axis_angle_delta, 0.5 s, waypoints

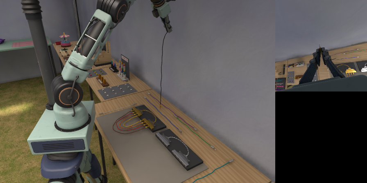R 538 506 571, 42 42 -81, 44 -87 -22, 8. Base. Camera 254 -689 791, 7 88 -47, 100 -8 -1

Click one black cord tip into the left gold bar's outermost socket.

position: -1.3 -2.5 5.1; rotation: 0.47 -0.88 -0.02 1.2; gripper: 0.0
